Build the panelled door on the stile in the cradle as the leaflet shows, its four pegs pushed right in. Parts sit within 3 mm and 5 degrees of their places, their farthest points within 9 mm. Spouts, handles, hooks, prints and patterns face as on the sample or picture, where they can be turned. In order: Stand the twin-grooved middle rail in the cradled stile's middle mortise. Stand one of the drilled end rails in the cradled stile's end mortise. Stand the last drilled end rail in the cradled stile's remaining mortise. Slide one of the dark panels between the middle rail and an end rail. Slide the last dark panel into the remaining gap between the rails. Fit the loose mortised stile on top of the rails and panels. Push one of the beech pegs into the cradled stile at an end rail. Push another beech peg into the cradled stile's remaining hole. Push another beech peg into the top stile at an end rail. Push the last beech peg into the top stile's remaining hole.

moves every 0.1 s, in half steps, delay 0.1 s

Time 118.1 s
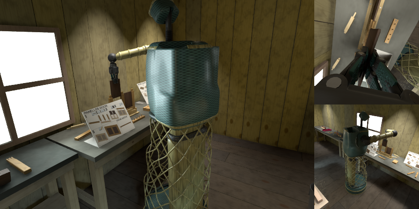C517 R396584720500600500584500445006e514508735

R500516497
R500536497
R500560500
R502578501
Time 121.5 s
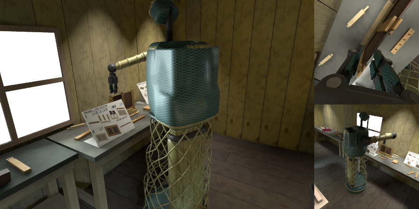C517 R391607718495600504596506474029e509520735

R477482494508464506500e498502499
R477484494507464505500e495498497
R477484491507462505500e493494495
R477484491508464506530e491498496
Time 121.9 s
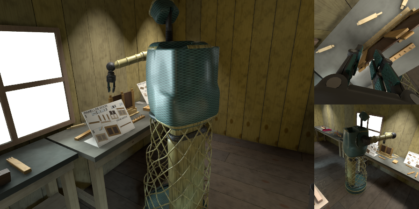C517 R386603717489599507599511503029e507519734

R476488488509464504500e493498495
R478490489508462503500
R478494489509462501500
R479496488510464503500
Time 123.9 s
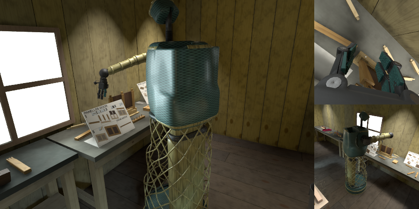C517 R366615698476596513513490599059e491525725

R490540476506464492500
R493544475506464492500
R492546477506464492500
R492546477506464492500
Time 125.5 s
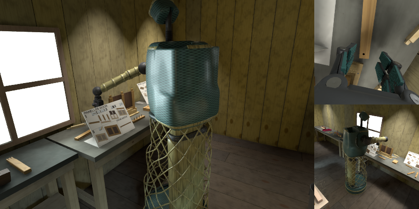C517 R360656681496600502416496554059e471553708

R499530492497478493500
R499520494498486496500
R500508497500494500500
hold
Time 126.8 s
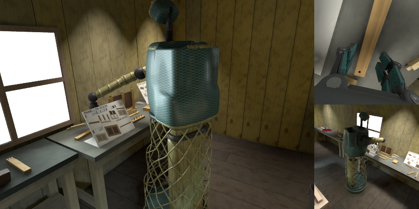C517 R354667667500600500409500541059e463562696

R489550475
R496536492
R500520500
hold
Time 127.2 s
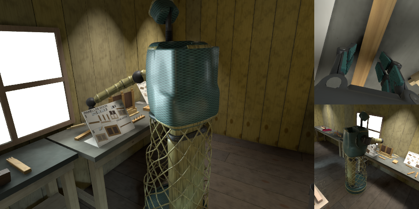C517 R352676662500600500409500541059e459570688

hold
R500500500
R500500500500500500470
hold
hold
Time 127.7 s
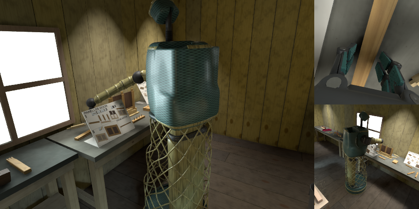C517 R352677662500600500409500541056e459570687

hold
hold
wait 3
R501482498
R500462500502500501500
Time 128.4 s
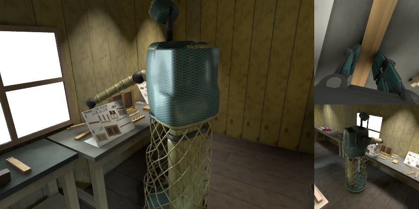C517 R352677662500600500409500541040e459570687

R497438510504500508500
R499420522508502513500
R499406536513502519500
R499402546517502524500
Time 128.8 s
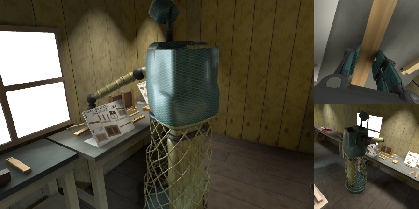C517 R352665664495600504409493542040e461560694

R500400552517504527500
R505398552516504529500e541414556
R510398551517502527500
R515398552519502528500
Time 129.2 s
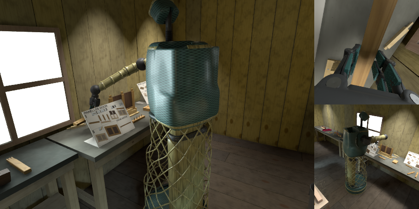C517 R352643675475595518414470541040e469541706

R521402549519502528500
R527402549519502528500
R536406550517502527500e562436544
R543410550516502529500
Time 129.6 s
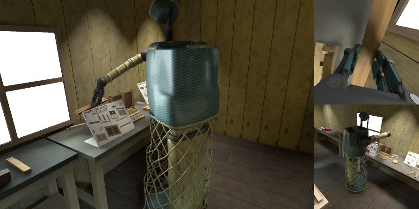C517 R356622686456584532424446536040e479521715

R554414551518502530500
R562420551518502530500
R567430550518502530500
R575440553518502530500e593492552
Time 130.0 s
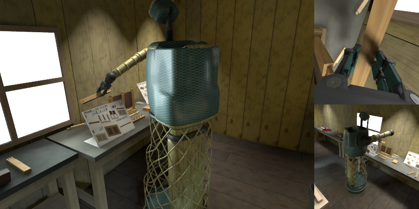C517 R368603697439567542439426529040e496510726

R583452556518500530500e604504554
R588464560516500529500e605520553
R589478561515502530500
R588492563515500530500
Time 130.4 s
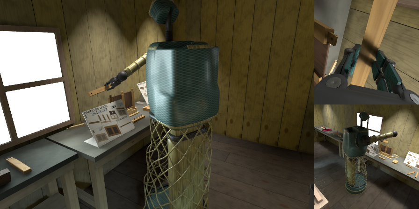C517 R385592709427546550457412519040e518510737

R587512567514500529500
R586524569514502529500
R581538570512502528500
R575544568511500525500e600586522
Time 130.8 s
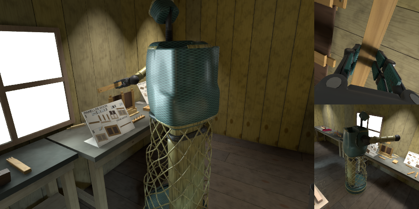C517 R404592723419524554478403509040e542522746

R567546565511500523500
R558542556509500521500
R541532542506500516500
R527524527503502510500
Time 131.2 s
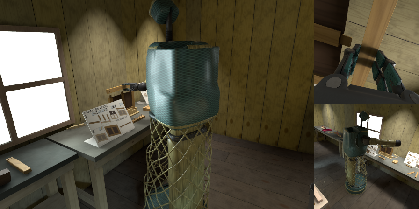C517 R419601737416505555495400502040e561537750

R512510511502502504500
hold
R498500499
hold
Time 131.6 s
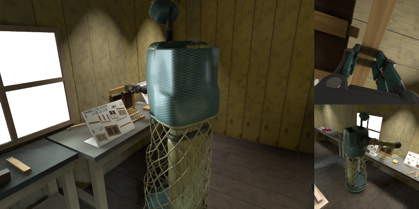C517 R423605741417500555500400500040e565541750

hold
hold
R489500505499500502500
R479502512498500503500
R478508514498500503500
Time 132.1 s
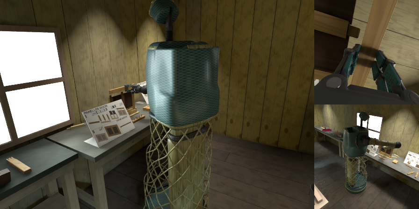C517 R422605741417500555500400501040e564542750

R485514511
R494514505499500502500
R499512502
R500512497
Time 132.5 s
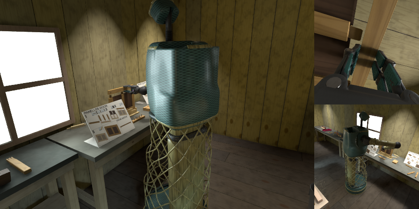C517 R419607744417500555501400502040e562544749

R500512497501500498500
R498514499501500498500
R498514499
R498518499500500497500
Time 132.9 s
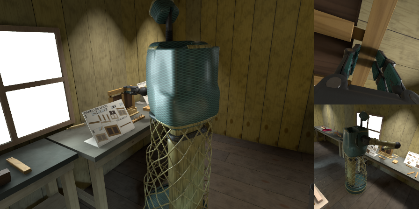C517 R419609744417499556501400499040e560545749

R500518500501500496500
R502516501501500496500
hold
R498512499
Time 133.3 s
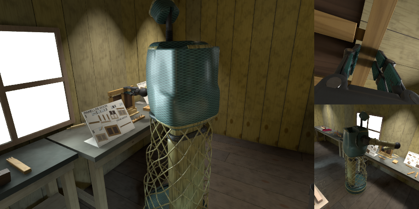C517 R419610744417498555502400499040e560546749

hold
hold
R498506499499500494500
R500502497499500494510
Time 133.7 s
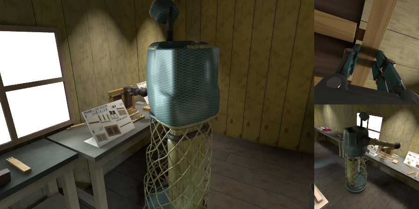C517 R419610744417498555502400499040e560546749

R500500497499500494507
R498500499500500497500
hold
hold
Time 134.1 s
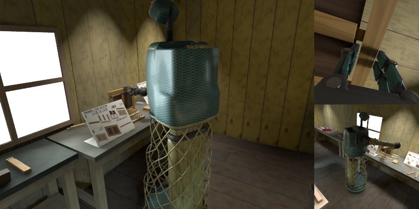C517 R418610743417500555500400500047e560545749

hold
R514500490
R527498480500500497500
R526490474497502490500
R514482473491506481460
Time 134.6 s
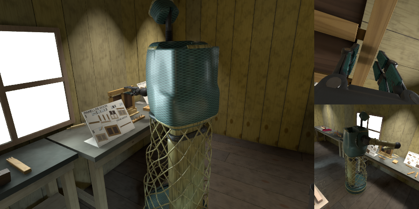C517 R421610741417501556499400500047e562545749

R503476475487508474460
R495472477486508468460
R492472480483508466476
R492474484480508466500e474420491
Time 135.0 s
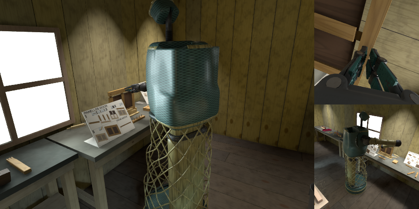C517 R423606736421520559482402508000e560532749

R488476489479506468500e472420487
R487478491478506469500
R486482495476504468500
R485484497476502468500
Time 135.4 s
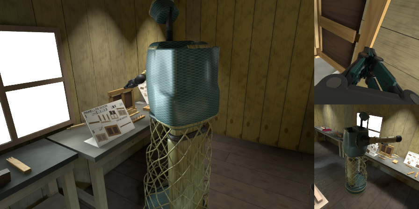C517 R421601734432546557460411524000e554515747

R486486500476502468500
R486490502475502470500e465428473
R485492504475502470500e465438473
R485492504475500470500e464444472
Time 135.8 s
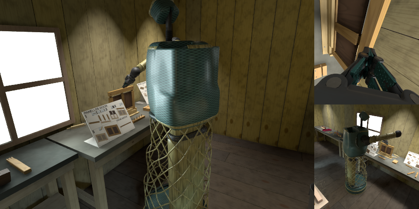C517 R418598733446569547442428539000e547498741

R483494503475500470500e461456475
R483496503474500471500
R482498504474498471500
R481500506475498470500
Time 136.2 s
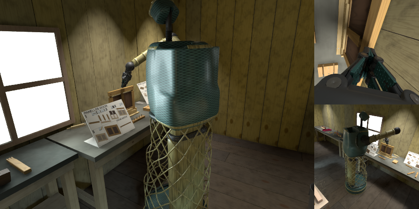C517 R414597734463587533429451550000e539489736

R483502507475498470500
R482504504475498470500
R482504504476498471500
R482504504477496474500
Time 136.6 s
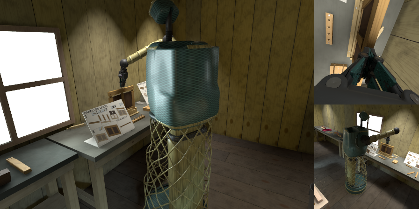C517 R410597736483598514420478556000e530493736

R488510504482496480500
R492518501489498485500
R496526502
R498530499
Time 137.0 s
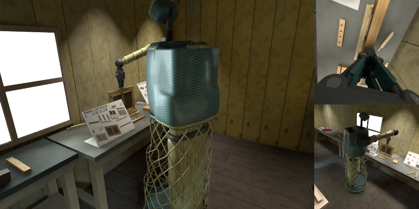C517 R407599737499600500417499555000e521500735

R501532498500500500500
R501538498
R500550500
R500548500
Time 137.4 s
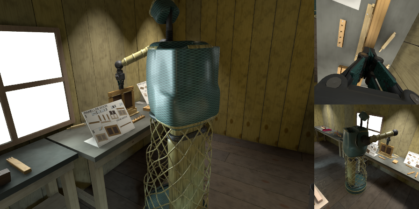C517 R407603737500600500417500555000e519503736

R501542498
R502542497
R501548498
R500552500
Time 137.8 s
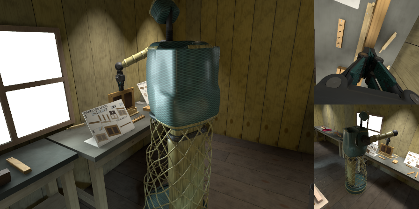C517 R407606737499600500417499555000e519505736

hold
hold
R501536498
R501516498
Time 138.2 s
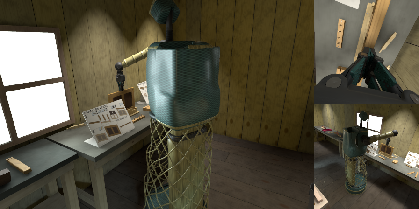C517 R407606737500600500417500555000e519505736

R500486497
R503456495500504497500
R520446490501518496500
R539466483502530494522
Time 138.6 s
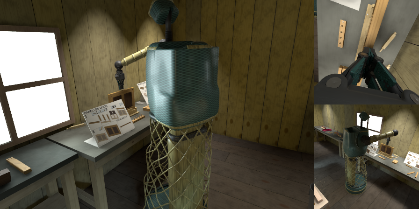C517 R408601736501600500418501558000e520503735

R547490482501536491500
R546502484503536490500
R548514485503538490500
R549524483501538491500
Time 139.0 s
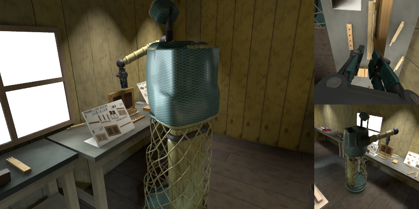C517 R418599732507600501436504577022e524495734

R550538484501536491500
R551552487501536491500
R550564489501536488500
R550570489501536488500
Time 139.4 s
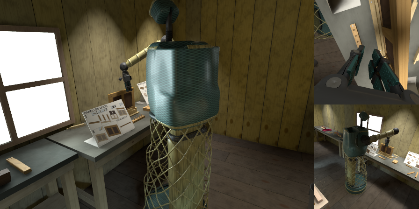C517 R429608729514599499461506592022e527494735

R548574488501536491500
R549578490501538491500
R545578492501536491500
R542580493501536491500e488530506
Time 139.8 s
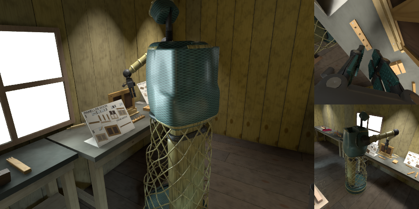C517 R439625727520598495488507599022e526499737

R540576496501536491500e489526505
R538574495503536492500e487532505
R535572496504536491500e488538506
R534570497503536490500e494540508
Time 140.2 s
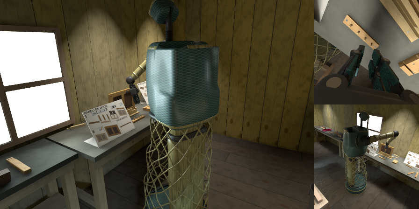C517 R448642726525596490516506599022e524506738

R533568499501536491500e493540507
R530562499503536492500
R526556499503534492500
R523548499502530494500
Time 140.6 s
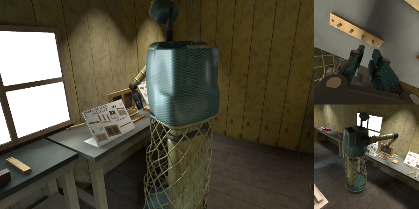C517 R455656726528595485542502591022e522514739

R517538500501522496500
R512524501500514497500
hold
R501502498
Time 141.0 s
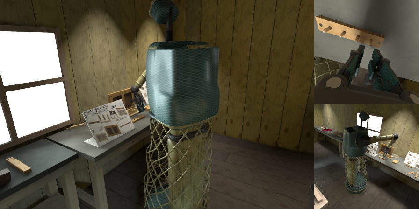C517 R458663726528594481555501583022e522520741

hold
hold
R498516503
R497532508
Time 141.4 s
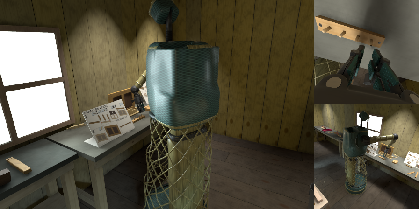C517 R458664726528594481555501583022e523520741

R498538506
R499534502
R500522500
hold
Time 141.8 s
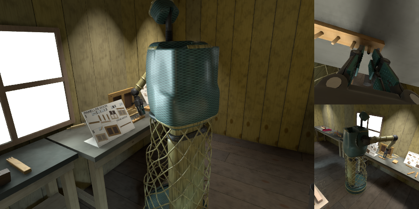C517 R458671727528594480555501583022e521526741

R500502497
R500500497500500500478
hold
R500500500
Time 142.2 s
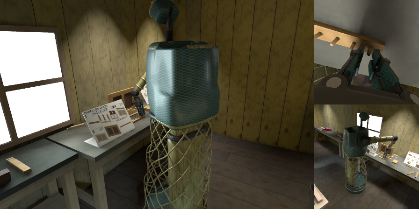C517 R458672727528594481555501583017e520527741

hold
hold
hold
R498482499
R498466499502500501500
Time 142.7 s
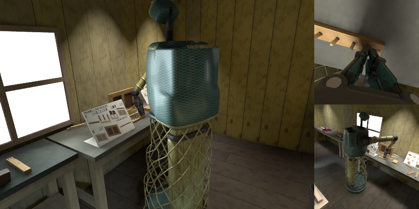C517 R458672727528594481555501583007e520527741

R499464502509500509500
R500474507514500515500
R498486516521500522500
R497494522525500527500
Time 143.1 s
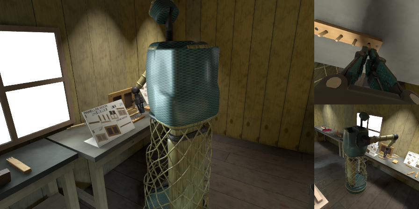C517 R457665728523596486555499583007e523519741

R495496524525500530500
R496496527525498530500e488444482
R495496531524498529500
R493494534522498528500e467456474
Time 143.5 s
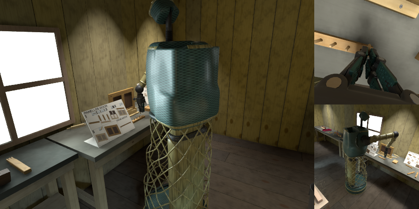C517 R457665733501600505555495583007e523508738

R493496534520498527500
R494498533520498524500
R493500534519498526500
R492500539518498530500
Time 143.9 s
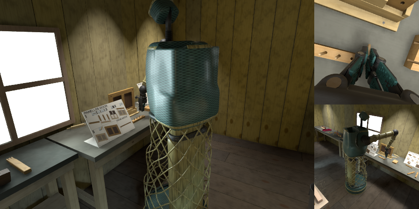C517 R455664740482596520555493583007e523503737

R490502542520498534500
R487504542522498535500
R485504538522498535500
R487506535522498535500
